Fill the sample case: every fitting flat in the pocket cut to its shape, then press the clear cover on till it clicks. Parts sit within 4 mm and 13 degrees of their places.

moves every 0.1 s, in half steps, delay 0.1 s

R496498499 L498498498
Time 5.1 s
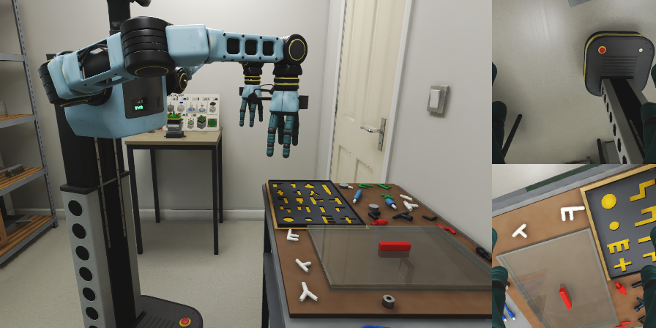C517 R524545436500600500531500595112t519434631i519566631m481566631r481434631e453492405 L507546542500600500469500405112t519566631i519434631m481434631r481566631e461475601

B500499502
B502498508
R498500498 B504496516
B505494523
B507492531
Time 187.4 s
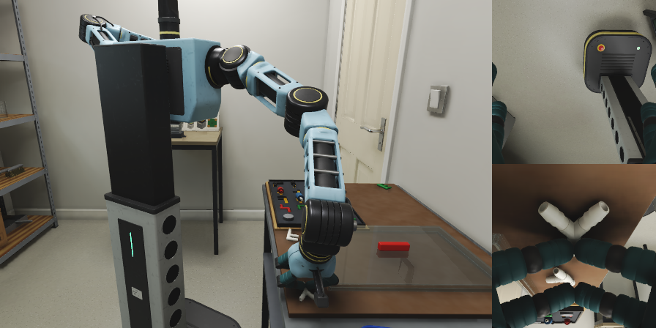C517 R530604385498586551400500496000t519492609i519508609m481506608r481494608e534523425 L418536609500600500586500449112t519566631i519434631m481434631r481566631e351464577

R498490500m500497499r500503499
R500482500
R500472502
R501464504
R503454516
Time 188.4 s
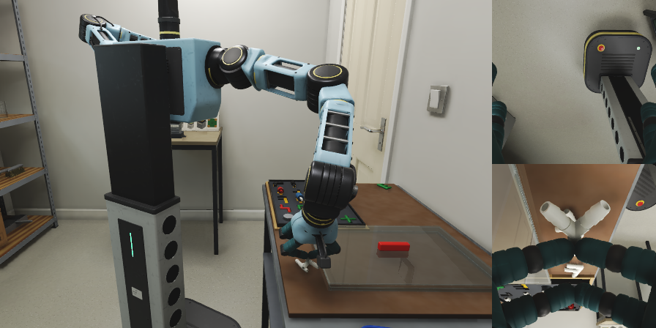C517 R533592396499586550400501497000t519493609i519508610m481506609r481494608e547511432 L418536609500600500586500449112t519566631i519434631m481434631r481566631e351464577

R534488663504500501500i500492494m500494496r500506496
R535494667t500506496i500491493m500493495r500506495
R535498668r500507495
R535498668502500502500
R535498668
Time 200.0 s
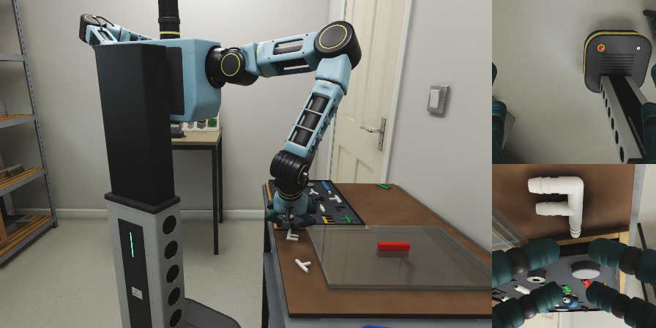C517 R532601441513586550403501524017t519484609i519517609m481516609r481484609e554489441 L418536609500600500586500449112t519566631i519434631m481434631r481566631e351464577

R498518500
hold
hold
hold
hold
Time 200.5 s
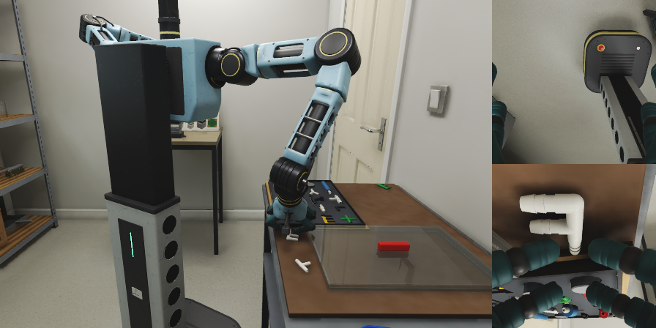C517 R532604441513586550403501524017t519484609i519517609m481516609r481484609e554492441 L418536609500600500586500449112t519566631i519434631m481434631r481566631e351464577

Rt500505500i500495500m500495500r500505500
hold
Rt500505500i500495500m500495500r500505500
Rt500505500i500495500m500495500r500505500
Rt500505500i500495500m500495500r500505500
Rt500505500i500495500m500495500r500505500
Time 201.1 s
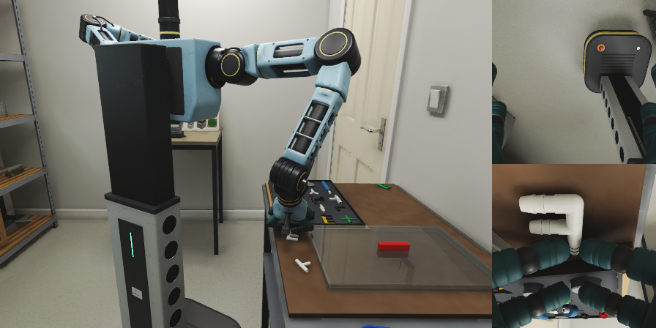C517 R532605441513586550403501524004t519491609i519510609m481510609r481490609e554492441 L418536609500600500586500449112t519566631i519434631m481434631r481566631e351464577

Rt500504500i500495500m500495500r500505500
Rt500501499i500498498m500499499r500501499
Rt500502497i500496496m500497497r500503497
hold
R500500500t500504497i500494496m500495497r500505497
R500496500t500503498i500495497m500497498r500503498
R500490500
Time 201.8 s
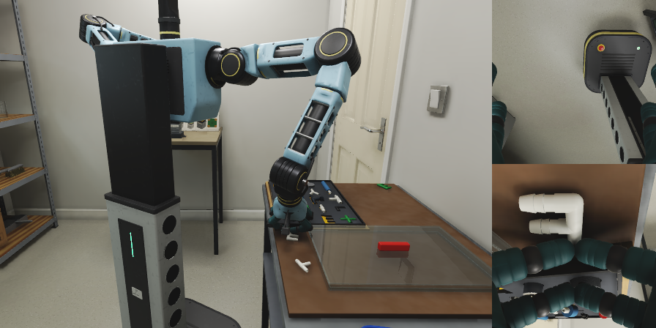C517 R532604441513586550403501524000t519493609i519508609m481506608r481494608e554492441 L418536609500600500586500449112t519566631i519434631m481434631r481566631e351464577

R498482500
R498474500500498500500
R498466502500494500500
R495458507500482500500
R494452515500466500500
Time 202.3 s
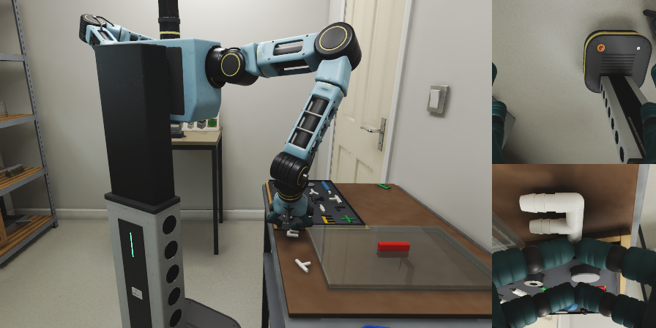C517 R532601442513586550403501524000t519493609i519508609m481506608r481494608e554488441 L418536609500600500586500449112t519566631i519434631m481434631r481566631e351464577

R492452524500446500500
R489458532502428500500t500504498m500497498r500503498
R486470537502412502500i500494496m500496497r500504497
R485482541502400502500t500505497i500493495m500495496r500505496
R486490539500392500500i500492495m500494496r500506496
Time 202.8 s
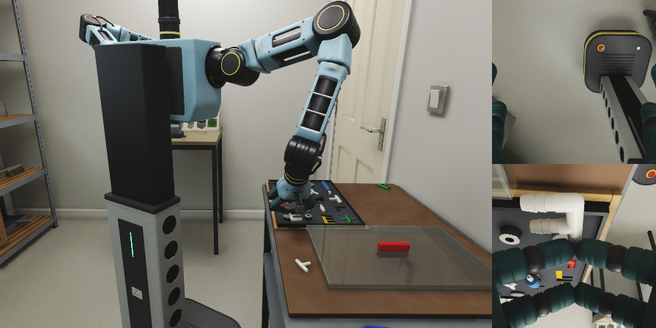C517 R530592447493586551401501486000t519493609i519508609m481506608r481494608e553477446 L418536609500600500586500449112t519566631i519434631m481434631r481566631e351464577

R488496539500390500500t500506496i500491494r500506496
R490498536500390500500m500493496e514478560
R490500536500390500500t500505496i500492494m500495496
R492500536500388500500t500503498i500494496m500497498r500503498
R494500538500388500500t500504497i500493495m500496497
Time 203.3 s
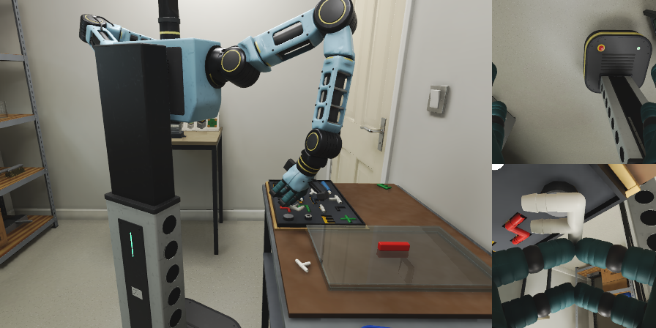C517 R527591454460586532438500422000t519493609i519508610m481506608r481494608e555470456 L418536609500600500586500449112t519566631i519434631m481434631r481566631e351464577

R498498537500390500500t500503498i500494496m500497498e515494611
R501498538502390500500t500504497i500493495m500496497r500504497e510498626
R503500538502390500500m500495497r500505497e501500636
R503500540502390502500t500505497i500492494m500494496r500506496e491502634
R505500540500394502500t500505496i500491493e479500625
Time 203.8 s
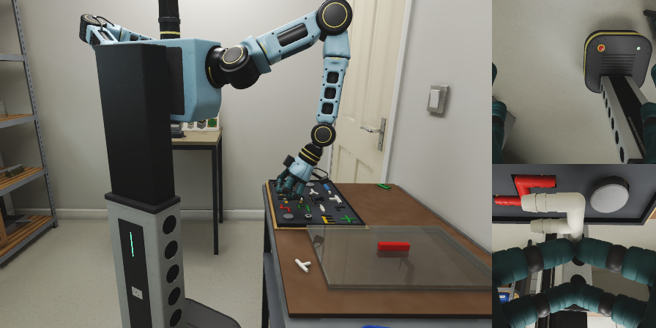C517 R527591461449586494511500401000t519493609i519508610m481506608r481494608e558469479 L418536609500600500586500449112t519566631i519434631m481434631r481566631e351464577

R507500539500398502500t500506496m500494495r500507495e476498597
R509500539502402502500e482494558
R513500542502400502500e489494528
R518500548502398500500e494498515
R525502550504400497500e496506515
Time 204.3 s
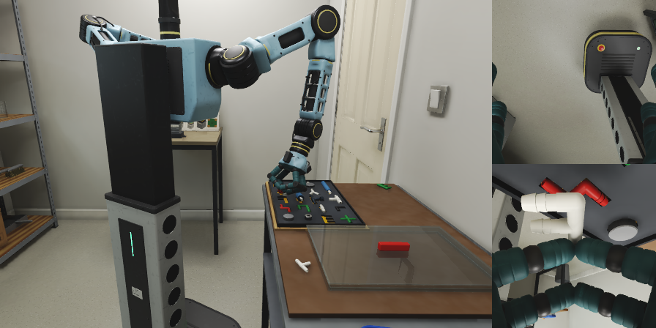C517 R529591468464585461574501433000t519493609i519508610m481506608r481495608e554468497 L418536609500600500586500449112t519566631i519434631m481434631r481566631e350464577

R525506552503406495500e501514516
R522516545504420497500e508528513
R517526538504436497500e515542507
R512532524502458498500e519546503
R506530513502476498500e518542497
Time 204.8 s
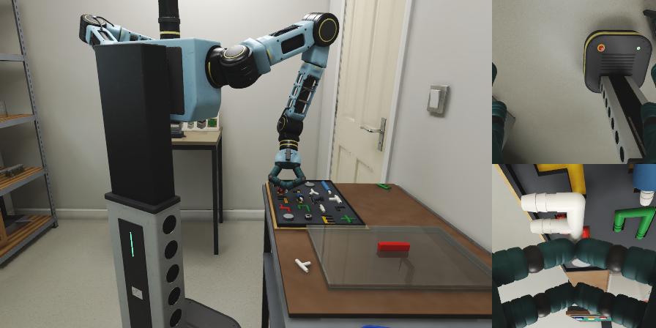C517 R533593478493585448599501489000t519493609i519508610m481506608r481495608e555472500 L418536609500600500586500449112t519566631i519434631m481434631r481566631e350464577

R503520506t500505497i500492494m500495497r500505497
Rt500503498i500494496m500497498r500503498
R500504498500498500500i500495496m500498498r500502498
Rm500498498r500502498
hold
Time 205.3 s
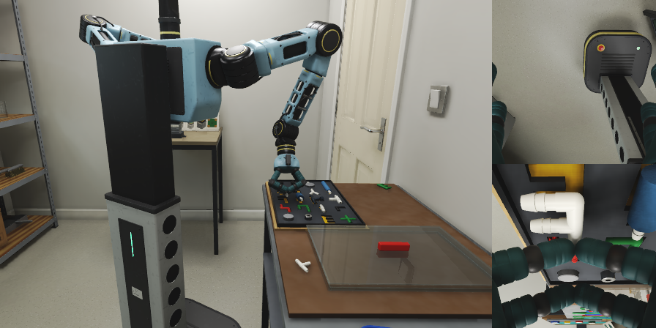C517 R535597480500586448600500499000t519493610i519508610m481506608r481494608e557477499 L418536609500600500586500449112t519566631i519434631m481434631r481566631e350464577

hold
R500502498
R500506498496500501500e507514495
R500512498494500501500e509526494
R500518498492500499500e513534492
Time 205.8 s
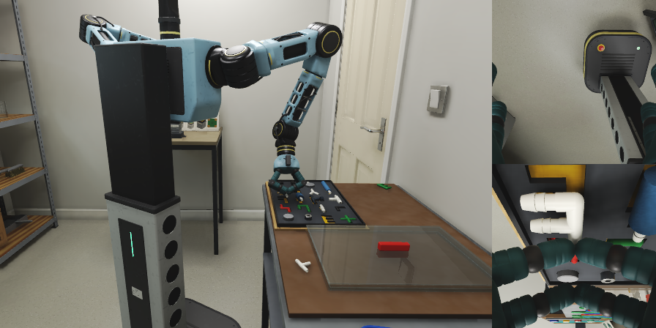C517 R535597480500585447600500500000t519493610i519508610m481506608r481494608e558478500 L418536609500600500586500449112t519566631i519434631m481434631r481566631e350464577

R501520496e512534490
R500518498e512532486
R500514500e510524486
R500510500e505514495
R500506502e502508500
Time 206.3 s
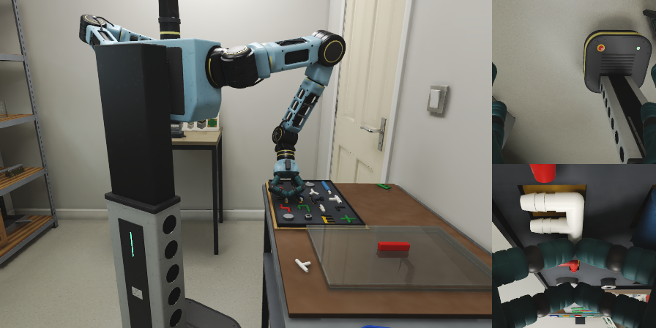C517 R535601479500583444600500500000t519493610i519508610m481506608r481494608e560484497 L418536609500600500586500449112t519566631i519434631m481434631r481566631e350464577

hold
hold
hold
Rt500502499i500496498m500498499r500502499
R500500498t500501500i500499500m500499500r500501500
Rt500499500i500501500m500501500r500499500
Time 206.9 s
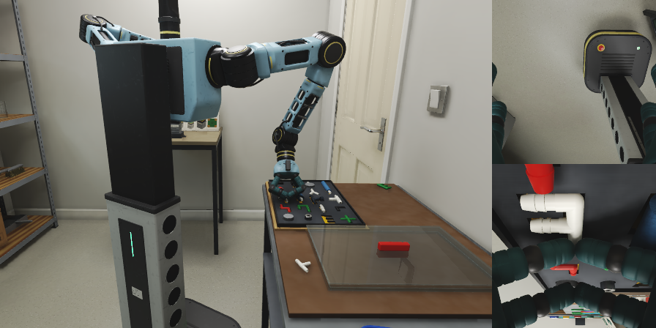C517 R535602480500583445600500500000t519493610i519508610m481506608r481494608e560485497 L418536609500600500586500449112t519566631i519434631m481434631r481566631e350464577

Rt500496500i500504500m500504500r500496500
R498496498t500493500i500506500m500506500r500494500e503498491
R498492498t500493500i500507500m500506500r500494500e505500481
R497484496i500504499r500495500e505494473
R499476496i500501499m500503500e505488469
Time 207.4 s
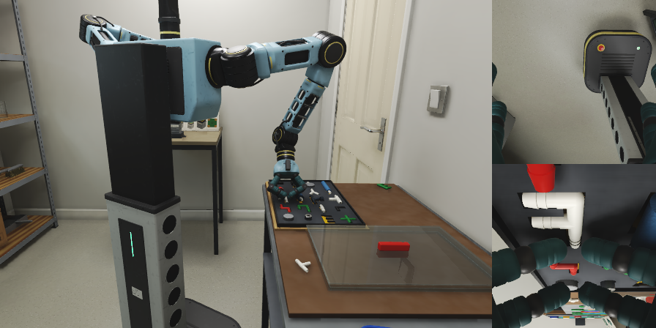C517 R535601480500583445600500500008t519488610i519513610m481511609r481489609e561485496 L418536609500600500586500449112t519566631i519434631m481434631r481566631e350464577

R502468498502500500500t500500499e506480454
R508462499506498501500e504468442
R524456498522498500500e496440416
R538454497539500501500e480414398
R548466498553500501500e468408396
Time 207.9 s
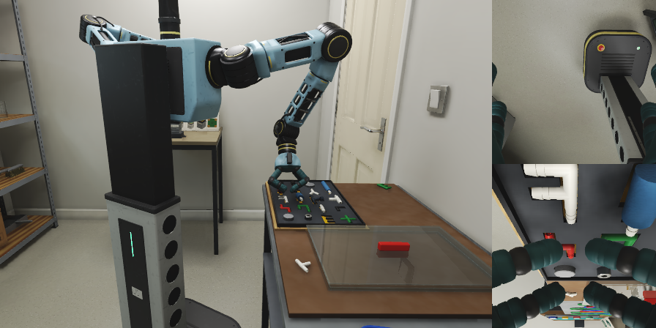C517 R536595480500585448600500501013t519486609i519515609m481515609r481486609e561479486 L418536609500600500586500449112t519566631i519434631m481434631r481566631e350464577

R551482499557500500500e462422411
R545494500551500499500e467444437
R536498500538500499500e476464457
R522498500524500500500
hold
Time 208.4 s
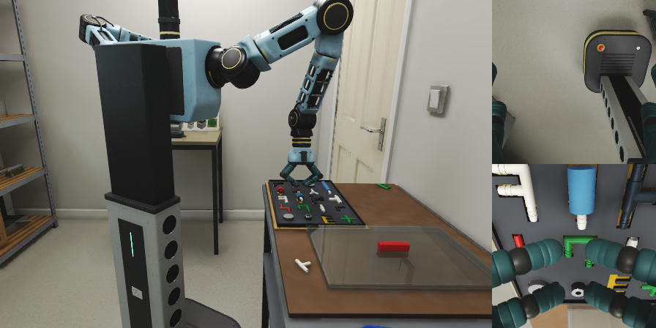C517 R545591481500598479600500501013t519486609i519515609m481515609r481486609e555465469 L418536609500600500586500449112t519566631i519434631m481434631r481566631e351464577

hold
hold
hold
B501500500
B508504500
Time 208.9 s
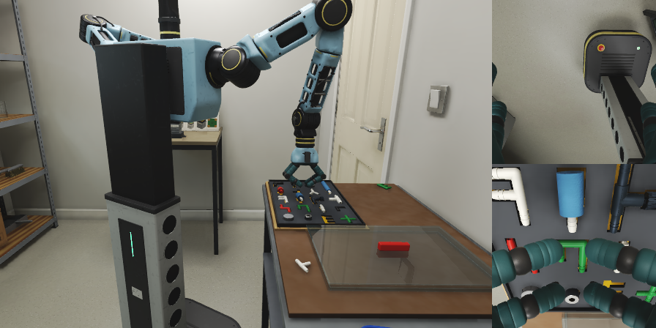C517 R547591481500599486600500500013t519486609i519515609m481515609r481486609e554463468 L418536609500600500586500449112t519566631i519434631m481434631r481566631e351464577

R500500498 B519510501
B527514502
B525512502
B514507501
hold
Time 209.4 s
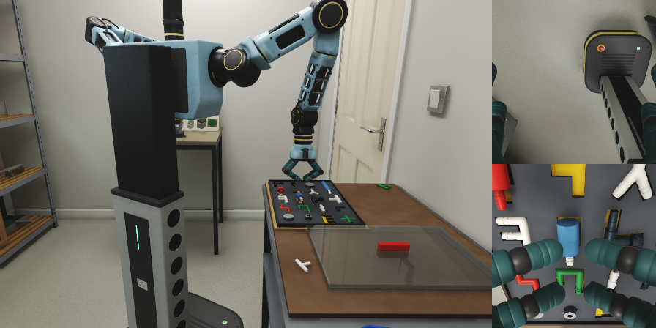C517 R548591494500599485600500501013t519486609i519515609m481515609r481486609e555463478 L418537622500600499587500450112t519566631i519434631m481434631r481566631e351464587

hold
hold
hold
hold
hold
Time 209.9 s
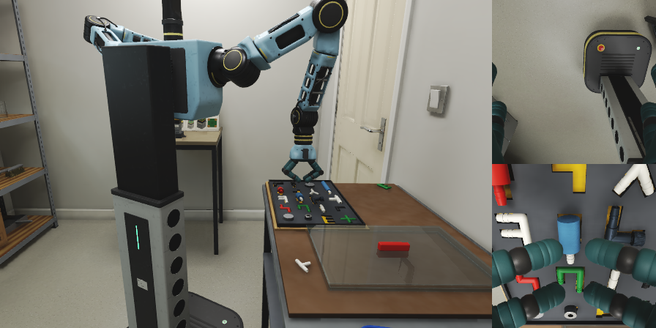C517 R548591491500599487600500501013t519486609i519515609m481515609r481486609e555463479 L418535619500600501586500450112t519566631i519434631m481434631r481566631e351464588

hold
hold
hold
hold
hold
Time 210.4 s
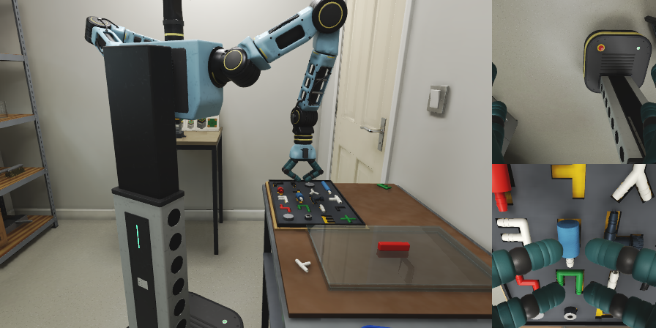C517 R548591492500599486600500501013t519486609i519515609m481515609r481486609e555463479 L418536620500600500587500450112t519566631i519434631m481434631r481566631e351464588

hold
Re499504484
Re499516449
Re498528419
Re496538405
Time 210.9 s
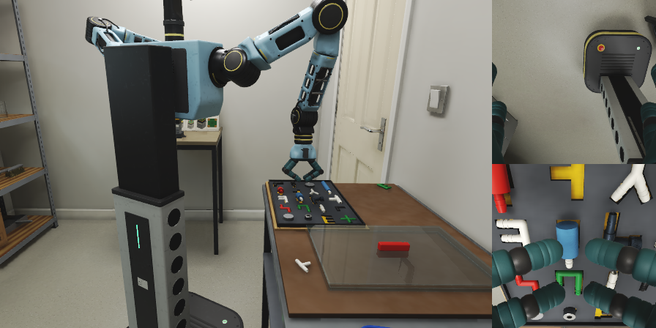C517 R548591493500599486600500501013t519486609i519515609m481515609r481486609e555464477 L418536621500600500587500450112t519566631i519434631m481434631r481566631e351464588

Re492544408
Re487546415
R498500500e485548423
Re484546430
Re483546438
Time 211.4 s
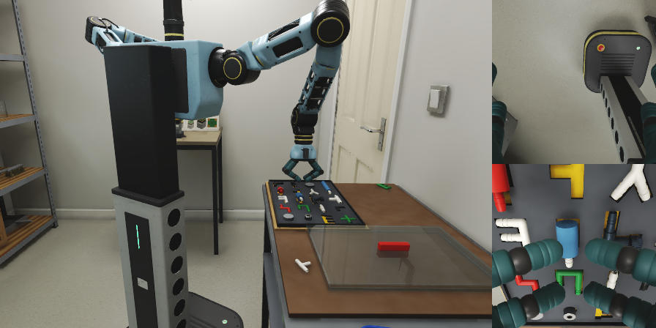C517 R548591492500599486600500501013t519486609i519515609m481515609r481486609e553472459 L418536620500600500587500450112t519566631i519434631m481434631r481566631e351464588

Re482546444
Re481546448
Re479546451
Re480544457
Re479546459
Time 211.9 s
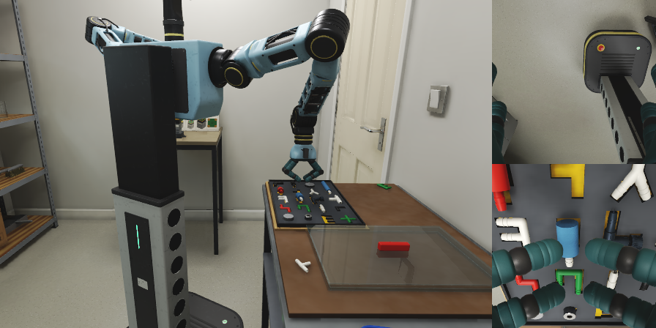C517 R548591492500599486600500501013t519486609i519515609m481515609r481486609e549481447 L418536620500600500587500450112t519566631i519434631m481434631r481566631e351464588

Re480542465
Re483534472
hold
hold
hold
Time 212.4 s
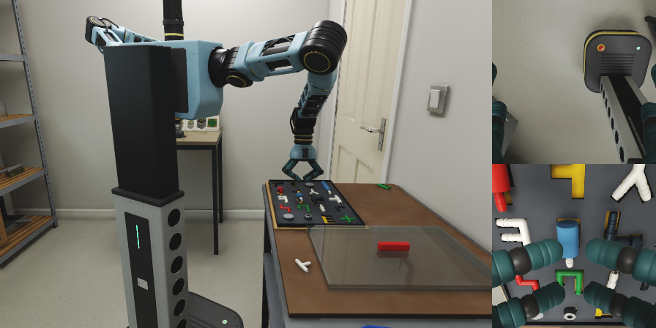C517 R548591492500599486600500501013t519486609i519515609m481515609r481486609e545488441 L418536620500600500587500450112t519566631i519434631m481434631r481566631e351464588

hold
hold
R500500500500508500500t500505500i500495500m500495500r500505500
R502500502500520500500
R507498505498538500500t500501500i500499500m500499500r500501500
R514498508496554501500t500502499i500496498m500496498r500504498
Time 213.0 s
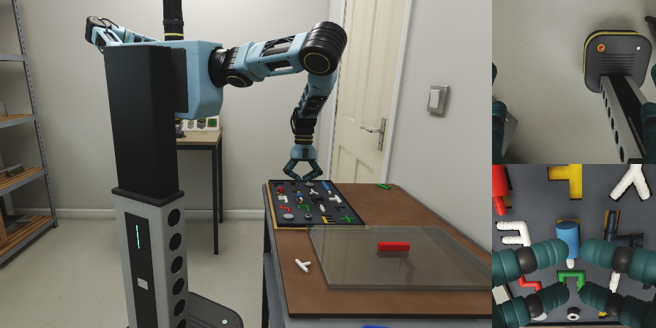C517 R548591493499599486600500497006t519489609i519512609m481512609r481489609e545489441 L418536620500600500587500450112t519566631i519434631m481434631r481566631e351464588

R518498513496572501500i500498499m500498499r500501499
R523498516494586501500t500503499i500496498m500496498r500504498e512520508
R526498522494598503500t500504497i500494496m500494496r500506496e512522510
R531498525494606503500t500499501i500501501m500501501r500500501e512524510
R535498528495610505500t500498502i500502502
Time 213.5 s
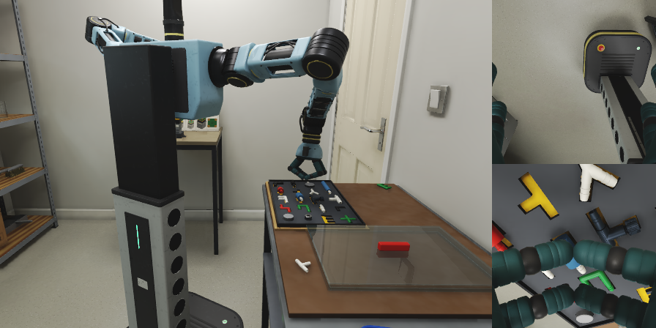C517 R553591496489598485582500443000t519493607i519507606m481507606r481493606e547492442 L418536620500600500587500450112t519566631i519434631m481434631r481566631e351464588

R538498532495612505500
R542498533497612505500
R547498535497612507500r500499501
R551498536499612506500
R555498535501612506500
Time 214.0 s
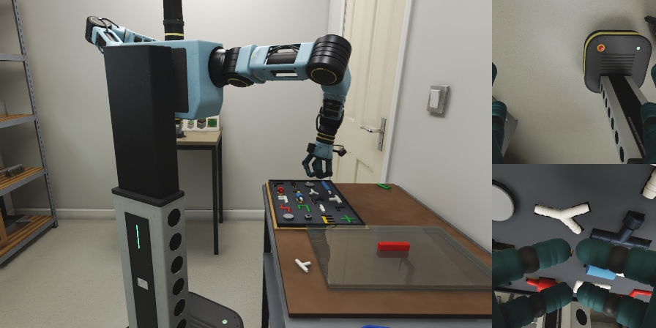C517 R561591503477597496518500402003t519490609i519509609m481510609r481491609e550495445 L418536620500600500587500450112t519566631i519434631m481434631r481566631e351464588

R559498536501612506500
R563498536503612506500
R567498537503610506500
R571498534505610505500e505508503
R577498533505610503500e507514507
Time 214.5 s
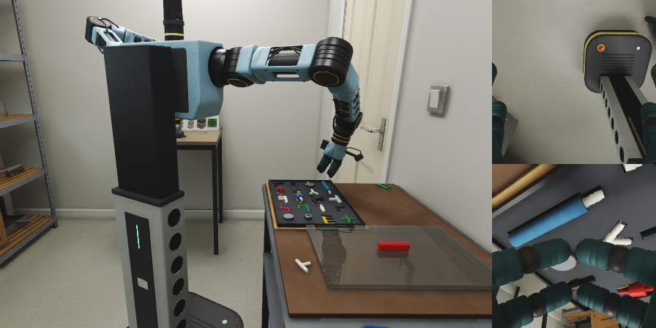C517 R574591511477596516443500418003t519490609i519509609m481510609r481491609e552496448 L418536620500600500587500450112t519566631i519434631m481434631r481566631e351464588

R581498533507610503500
R584498530507610503500
R588498527506610501500
R592498527506610501500
R594498526508608499500
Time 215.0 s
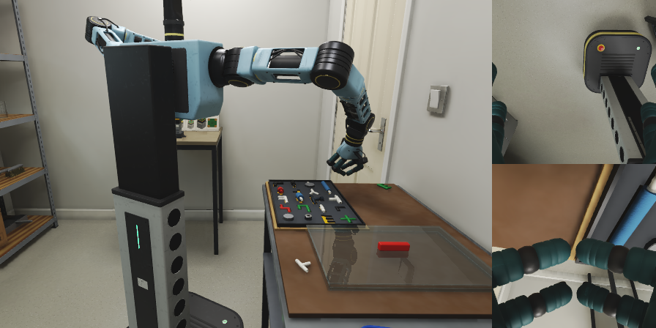C517 R591591518493595531402499481003t519490609i519509609m481510609r481491609e553498450 L418536620500600500587500450112t519566631i519434631m481434631r481566631e351464588

R597498524508608497500
R601498523508606497500
R605498522507606495500
R609498522505604495500
R609498522505598493500
